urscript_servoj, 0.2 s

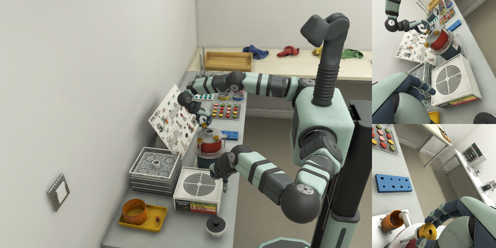R joints 100 4 -19 37 -65 -96 -155, 529 -298 214, -1 -1 -100, -87 -49 1, 22, tips 13 21 104, 20 55 106, 5 57 106, -9 34 55. L joints 132 72 56 132 48 -13 -85, 389 198 294, 0 0 -100, -49 87 0, 41, tips 13 -2 104, 12 -76 106, 5 -37 63, -8 -34 56. Torso joints 816. Base. Camera 303 1048 1118, 19 -81 -55, -98 -20 -5
servoj([1.7498, 0.0695, -0.3386, 0.6510, -1.1429, -1.6775, -2.6996]) # right
rq_move(184) # right
set_thumb([0.013, 0.021, 0.104]) # right
set_index([0.020, 0.055, 0.106]) # right
set_middle([0.005, 0.057, 0.106]) # right
set_ring([-0.009, 0.034, 0.055]) # right
servoj([2.3052, 1.2556, 0.9705, 2.3044, 0.8441, -0.2213, -1.4884]) # left
rq_move(125) # left
set_thumb([0.013, -0.002, 0.104]) # left
set_index([0.012, -0.076, 0.106]) # left
set_middle([0.005, -0.037, 0.063]) # left
set_ring([-0.008, -0.034, 0.056]) # left
set_torso([0.816])
set_base([0.000, 0.000, 0.0000])

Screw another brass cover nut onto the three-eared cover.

servoj([1.7501, 0.0765, -0.3176, 0.6527, -1.1089, -1.6891, -2.7039]) # right
rq_move(199) # right
set_thumb([0.012, 0.025, 0.104]) # right
set_index([0.020, 0.053, 0.106]) # right
servoj([2.3045, 1.2547, 0.9703, 2.3029, 0.8435, -0.2216, -1.4890]) # left
set_index([0.013, -0.075, 0.106]) # left
set_ring([-0.008, -0.034, 0.055]) # left
set_base([0.000, 0.000, 0.0002])
